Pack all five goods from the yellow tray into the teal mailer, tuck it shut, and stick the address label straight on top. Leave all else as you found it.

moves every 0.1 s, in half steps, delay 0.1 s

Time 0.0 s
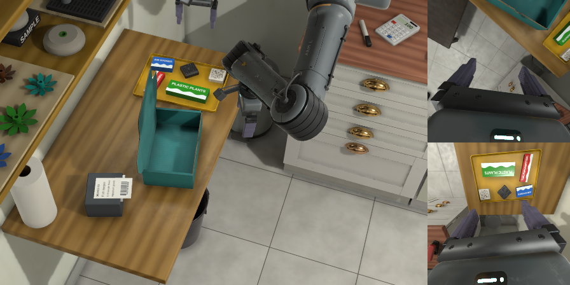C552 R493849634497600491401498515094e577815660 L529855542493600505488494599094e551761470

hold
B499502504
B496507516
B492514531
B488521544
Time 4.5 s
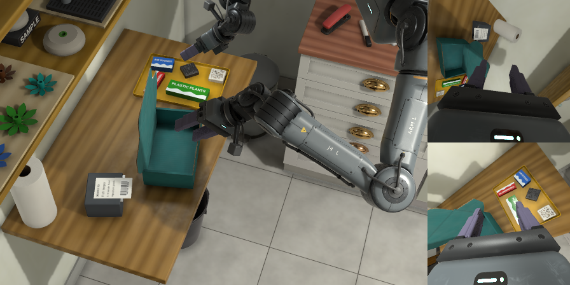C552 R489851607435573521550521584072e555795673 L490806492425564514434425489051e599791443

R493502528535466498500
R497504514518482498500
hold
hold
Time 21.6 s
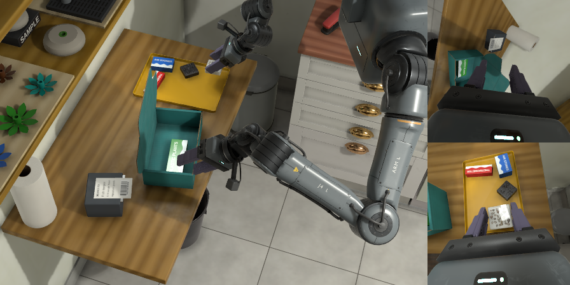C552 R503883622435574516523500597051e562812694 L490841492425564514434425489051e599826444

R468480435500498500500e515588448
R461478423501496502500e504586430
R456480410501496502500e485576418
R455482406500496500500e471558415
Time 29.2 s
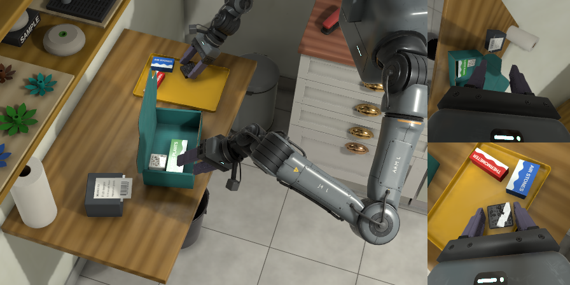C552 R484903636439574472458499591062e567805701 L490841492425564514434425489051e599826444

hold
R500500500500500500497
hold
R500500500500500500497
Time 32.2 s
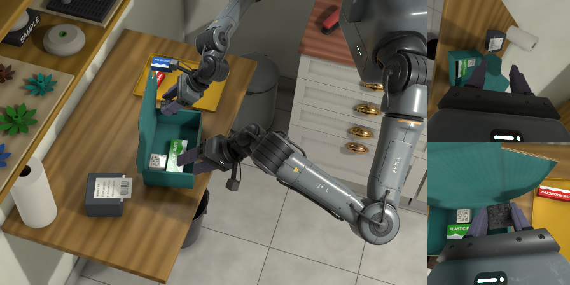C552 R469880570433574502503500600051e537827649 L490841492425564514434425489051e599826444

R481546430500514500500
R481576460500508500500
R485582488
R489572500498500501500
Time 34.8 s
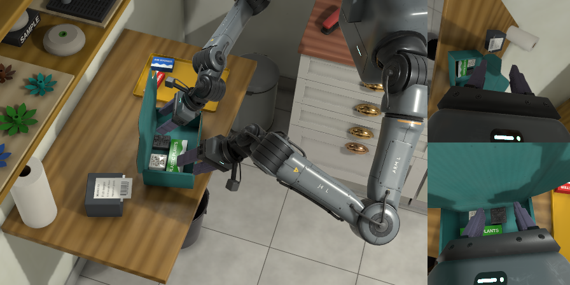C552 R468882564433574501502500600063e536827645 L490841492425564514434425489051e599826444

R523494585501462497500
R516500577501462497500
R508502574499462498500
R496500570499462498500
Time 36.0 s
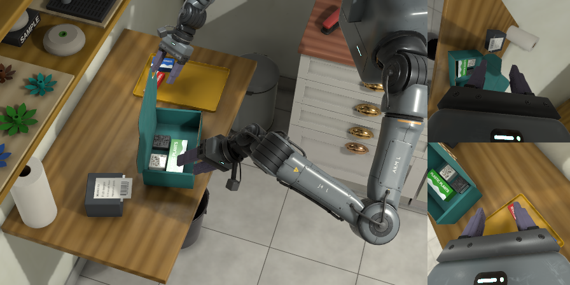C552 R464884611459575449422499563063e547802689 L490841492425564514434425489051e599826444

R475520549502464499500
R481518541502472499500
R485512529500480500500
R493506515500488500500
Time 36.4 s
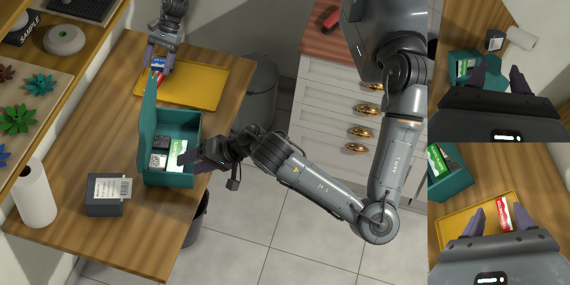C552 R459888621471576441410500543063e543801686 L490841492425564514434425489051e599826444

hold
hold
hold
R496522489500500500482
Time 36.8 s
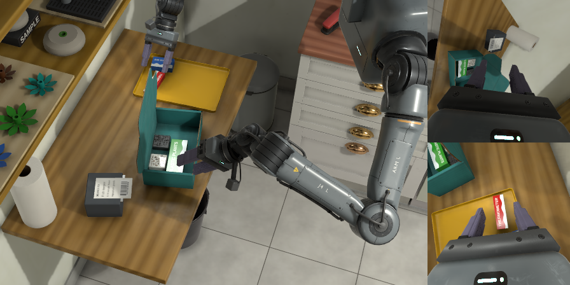C552 R458888623475576440408500538063e541801684 L490841492425564514434425489051e599826444

R490544478
R494550477
R495544487
R497540497
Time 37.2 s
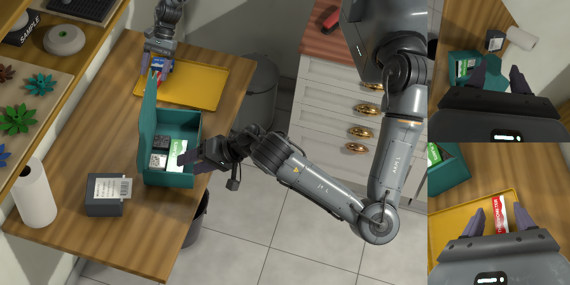C552 R457896619475576440408500538063e538805679 L490841492425564514434425489051e599826444

R500534500
R500520500
hold
hold
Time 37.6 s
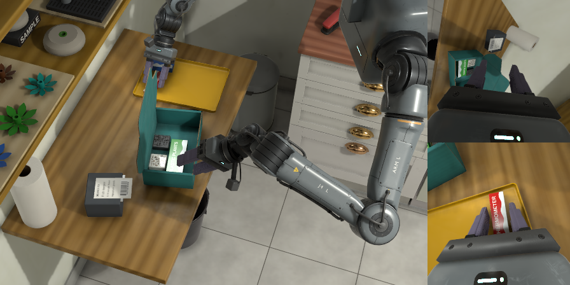C552 R456903619475576440408500538045e537809675 L490841492425564514434425489051e599826444

hold
R499500498500500500497
hold
hold
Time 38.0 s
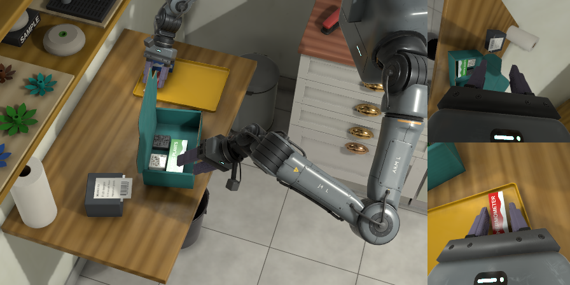C552 R456903619475576440408500538042e537809674 L490841492425564514434425489051e599826444

R502500499500500500497
hold
R500500500500500500497
hold
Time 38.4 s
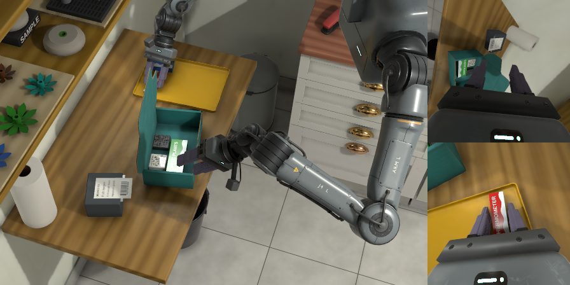C552 R456903619475576440408500538036e537809675 L490841492425564514434425489051e599826444

R500500500500500500497
hold
R500500500500500500497
hold
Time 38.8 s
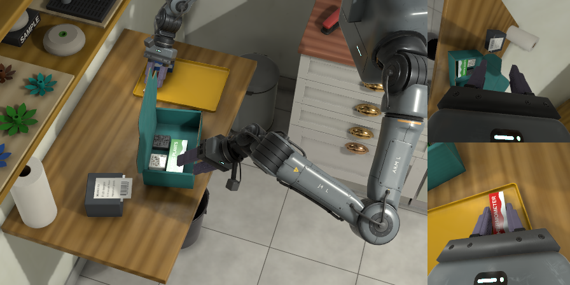C552 R457903618475576440408500538031e537809675 L490841492425564514434425489051e599826444

R500500500500500500497
hold
R500500500500500500497
hold
R500500500500500500497
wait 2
R500468500
R502436499500502500500
R511420494500510500500
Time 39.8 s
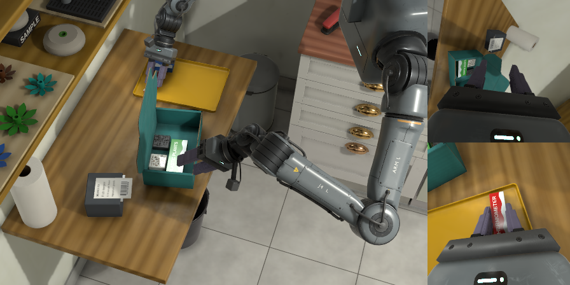C552 R457898618475576440408500538031e539805679 L490841492425564514434425489051e599826444

R527420481500518500500
R541436468500526500500
R549456461500532500500
R559470453498534501500
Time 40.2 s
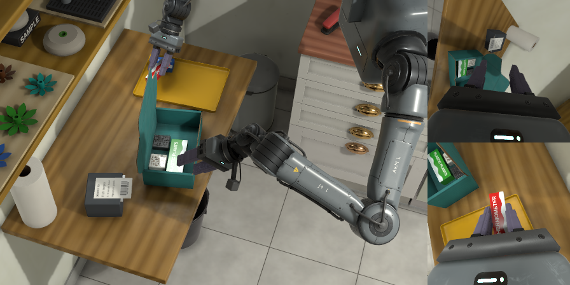C552 R463883613465576445415499553031e547801690 L490841492425564514434425489051e599826444

R564480447498534501500
R556490437500534500500
R542498427500534500500
R524500419500534500500
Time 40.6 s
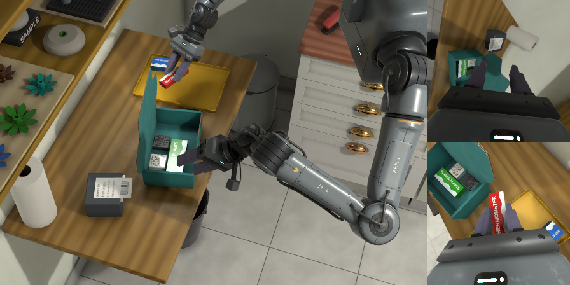C552 R475879603453576455430499572031e551802692 L490841492425564514434425489051e599826444

R508502416500536500500
R496502412500536500500
R491502412500534500500
R489500410501534502500
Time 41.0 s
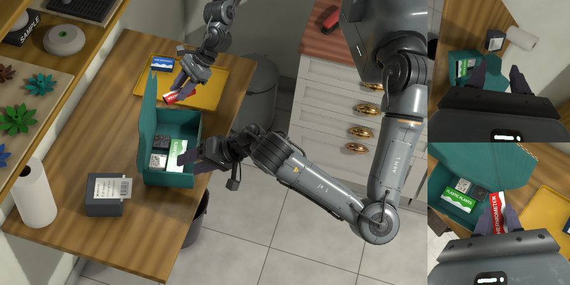C552 R478880584443576469452500588031e543812679 L490841492425564514434425489051e599826444

R487502413501536502500
R487502411500536500500
R487502411500536500500
R487502411500536500500
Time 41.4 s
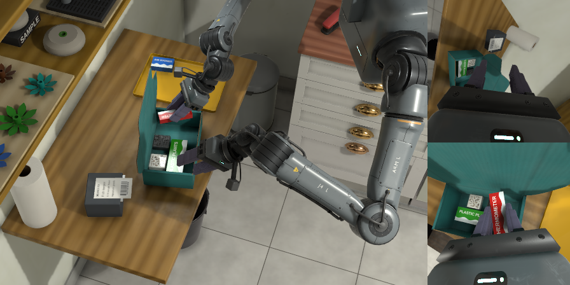C552 R475880562436576488481500598031e535826647 L490841492425564514434425489051e599826444

R487506413500534500500
R487526424500530500500
R482546440501524502500
R484556468501514502500
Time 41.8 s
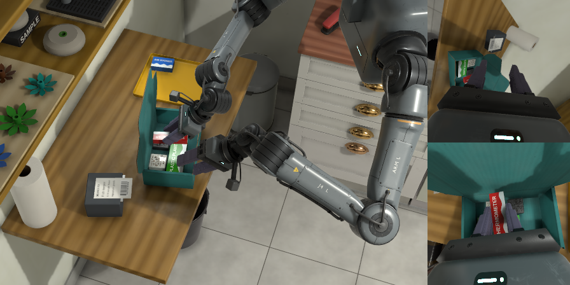C552 R472883545435576503504500600031e535828626 L490841492425564514434425489051e599826444

R486558492
R491552505
R495538504
R500520500
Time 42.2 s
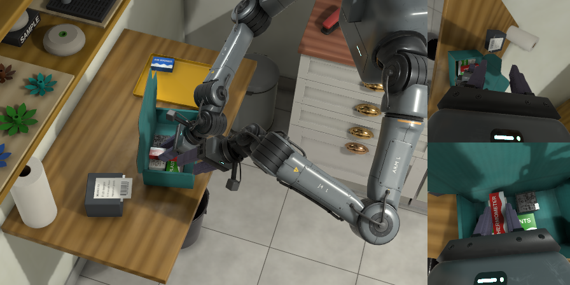C552 R469895541435575507510499599031e534826617 L490841492425564514434425489051e599826444

hold
hold
hold
R500500500500500500512
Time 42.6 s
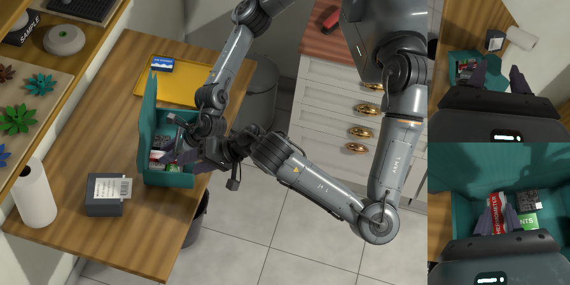C552 R469898541434575507510500600031e534826616 L490841492425564514434425489051e599826444

hold
hold
hold
hold
hold
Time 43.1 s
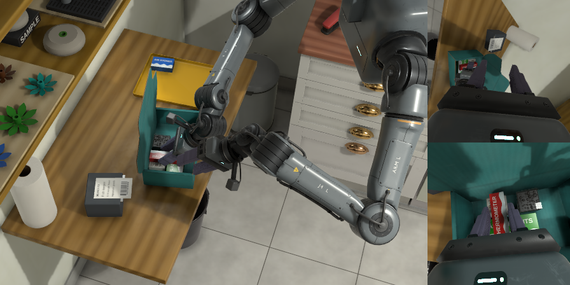C552 R469898541434575507510500599043e534826616 L490841492425564514434425489051e599826444

hold
hold
R504470499500500500517
R509438501
R510426522
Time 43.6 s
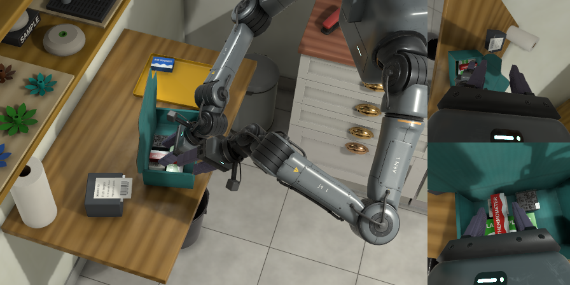C552 R470891541434575507510500600060e534826618 L490841492425564514434425489051e599826444

R507432549
R502456576501500502500
R499482596501502504500
R498496605
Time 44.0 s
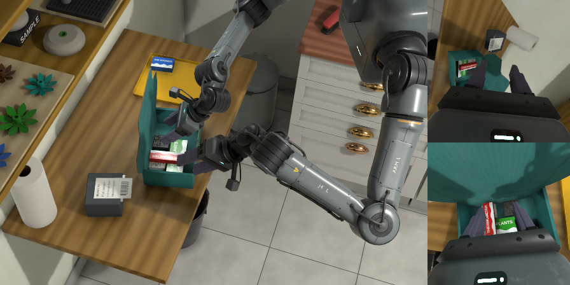C552 R471880557433574507510500599060e536830635 L490841492425564514434425489051e599826444

R498496605501502504500
R499498603
R501498602501502504500
R504498603499502504500
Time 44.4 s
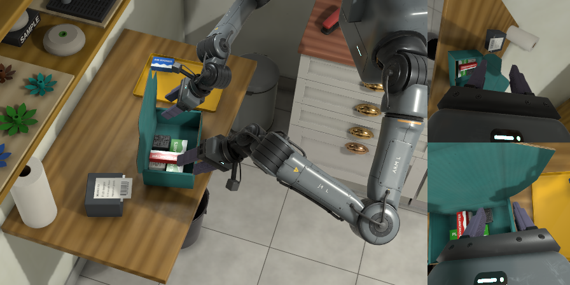C552 R471880580432572508511499599060e540827656 L490841492425564514434425489051e599826444

R504500603499502504500
R502502604501502504500
R498506601501502504500
R492510601
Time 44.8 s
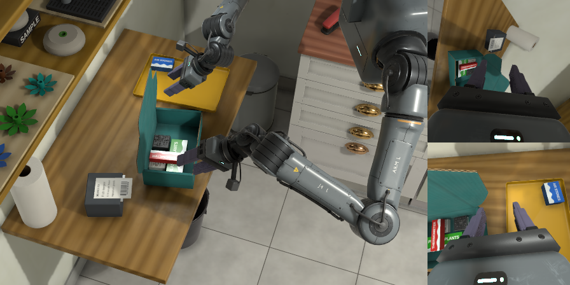C552 R472880600430570509513500599060e543820671 L490841492425564514434425489051e599826444

R486514601501502502500
R483516600501502504500
R480518597499500504500
R477520596499500504500
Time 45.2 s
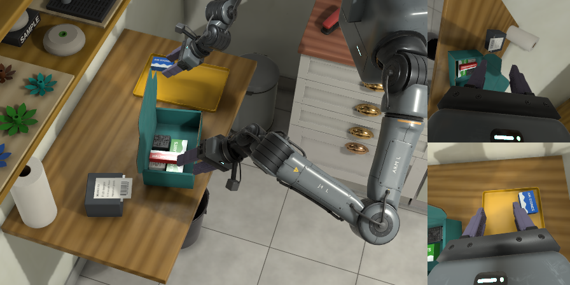C552 R469883623428569510514499599060e547808686 L490841492425564514434425489051e599826444

R476522592
R478518574501502502500
R483514553
R491508527
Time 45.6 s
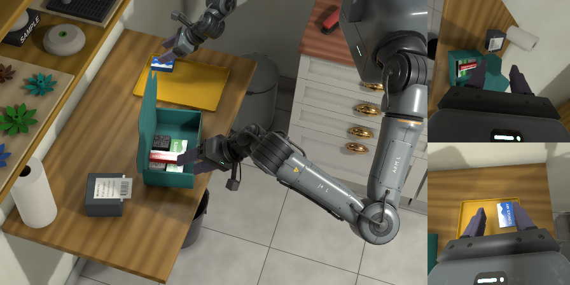C552 R463888642427567511515500599060e553802694 L490841492425564514434425489051e599826444

hold
hold
hold
R493522498
R487544498
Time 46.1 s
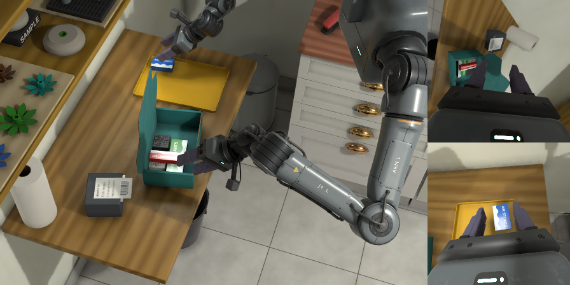C552 R463888643427567511515500599060e553802694 L490841492425564514434425489051e599826444

R490548497
R496544499
R498540501
R498534501
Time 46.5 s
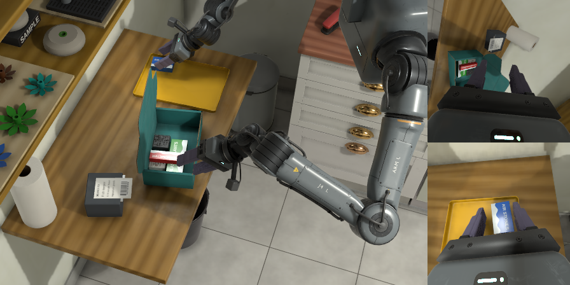C552 R461898643427567511515500599060e551807690 L490841492425564514434425489051e599826444

R500520500
hold
hold
hold
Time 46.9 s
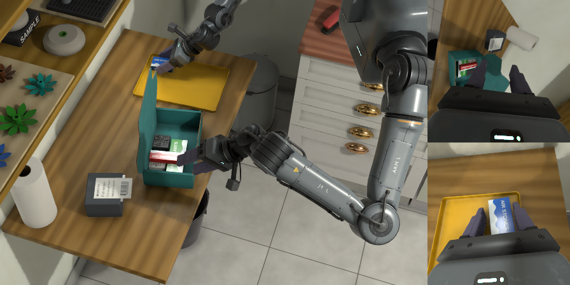C552 R461903643427567511515500599060e550809688 L490841492425564514434425489051e599826444

R500500500500500500497
hold
R500500500
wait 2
R500500500500500500497
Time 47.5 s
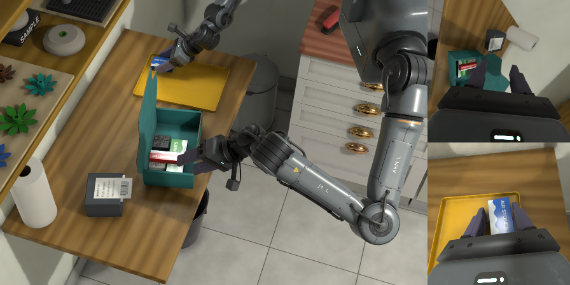C552 R461902643427567511515500599057e550809688 L490841492425564514434425489051e599826444

hold
R500500500500500500497
hold
R500500500500500500497
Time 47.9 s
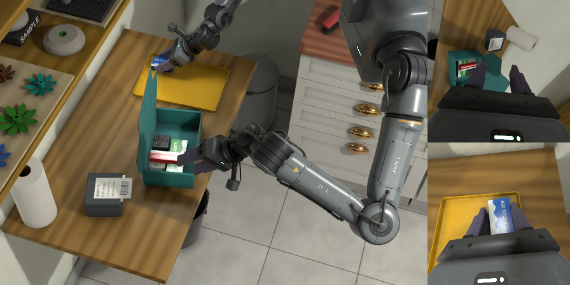C552 R461902643427567511515500599051e550809688 L490841492425564514434425489051e599826444

hold
R500500500500500500497
hold
R500500500500500500497
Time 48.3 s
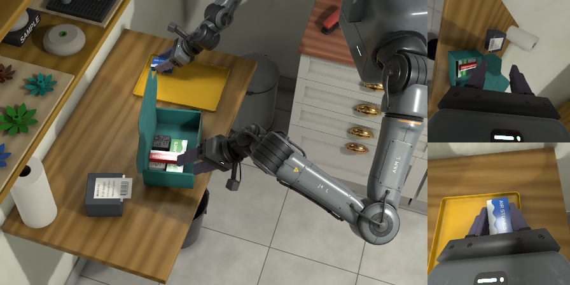C552 R461903643427567511515500599045e550809688 L490841492425564514434425489051e599826444

hold
R500500500500500500497
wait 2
R499468498 L497498503500502500500
R502434495500500500497 L492496507501504502500
R508422476 L487496511501504502500
R518428449 L488496513500506500500
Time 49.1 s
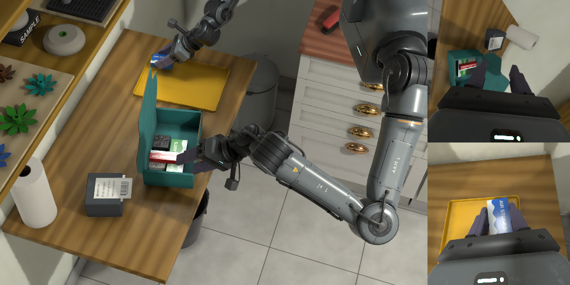C552 R461895642427567511515500599045e551806691 L489840493425564515435425490051e599826444

R525448423 L487494511501506502500
R530468408 L484492514501508502500
R536480402 L483494519501510502500
R534480400 L481492518501508502500
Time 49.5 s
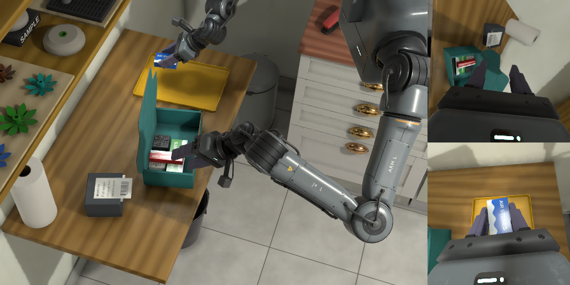C552 R466883627427567511515500599045e549806689 L486839496425563519435425493051e595827446

R532482401 L481492518501508502500
R527484399 L482490520501510502500
R515490396500498500500 L482490520501510502500
R502498395500496500500 L481492518501510504500
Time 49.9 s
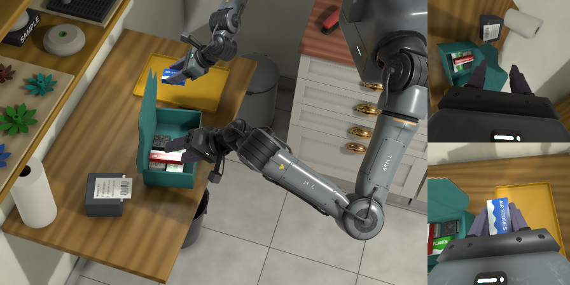C552 R473879604427567511515500599045e544816678 L481837500426562525436424498051e591827448

R493500394501496502500 L480492520503510503500
R489502395 L482492520503508501500
R488502396500496500500 L483492517501508502500
R489508395 L485494516501508502500
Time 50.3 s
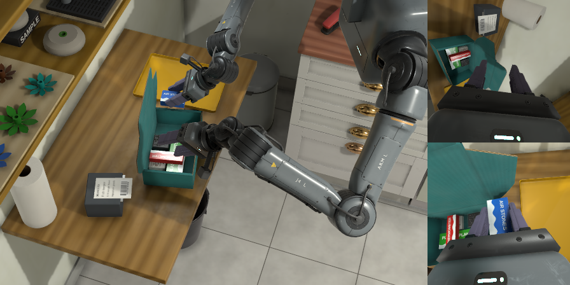C552 R472879578426567509512499599045e536824654 L477835505427560532437422501051e585827450

R487524405 L486494514501508502500
R484542421500498500500 L487494511501506502500
R484556457 L489496510501504502500
R488562490 L491496512501504502500
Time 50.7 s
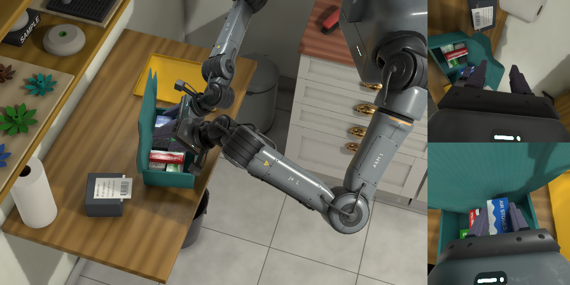C552 R469884560426567508510499599045e533825639 L474834508428559536438422504051e583826452

R493554505 L495496508500504500500
R499540503 L495498504
R500522500 L496498501500502500500
hold
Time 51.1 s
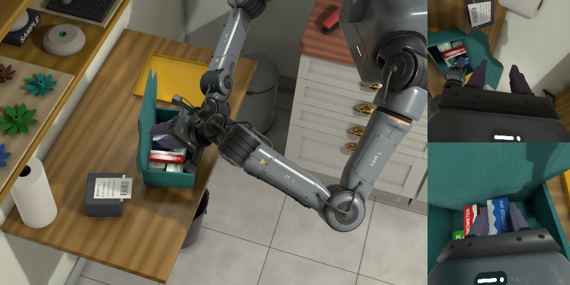C552 R468896558426567508510499599045e532824633 L472833509428559538438421506051e581826453

L500500500
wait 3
R500500500500500500512
hold
hold
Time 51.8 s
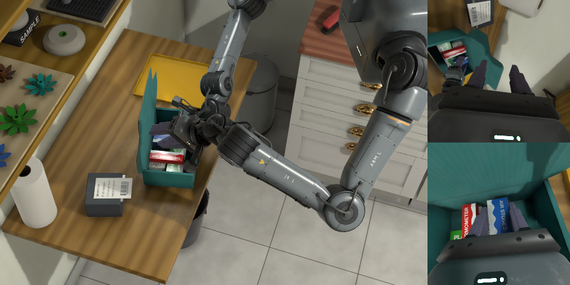C552 R468897558426567508510499599045e532824633 L472833510429559538439421506051e581826453

hold
hold
hold
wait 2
R504472501 L497500520501500502500
